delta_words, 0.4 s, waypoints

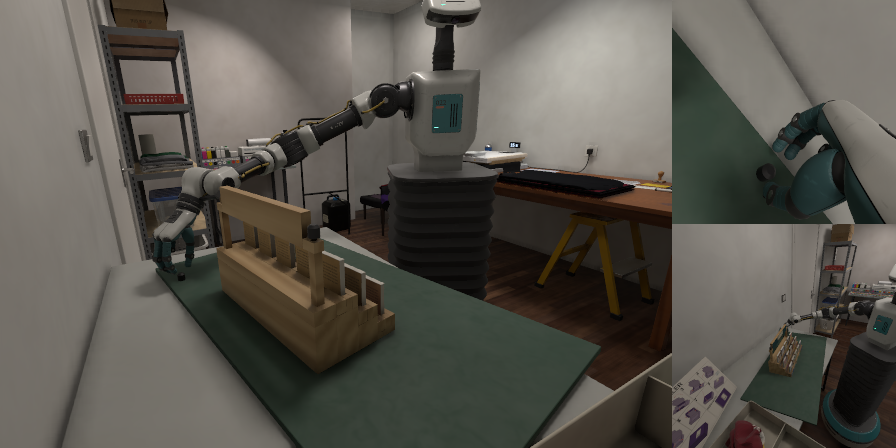R -406 335 810, -1 100 -3, -50 -3 -86, 32, tips 15 23 125, 24 70 125, 6 70 125, -10 40 66, -21 39 59. Base. Camera 387, -1 29 96, 100 4 0

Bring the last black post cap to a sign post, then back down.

R down 23 away 1 tipaway 0 open 1t500500500i500500500m500500500r500500500l500500500 B500500500
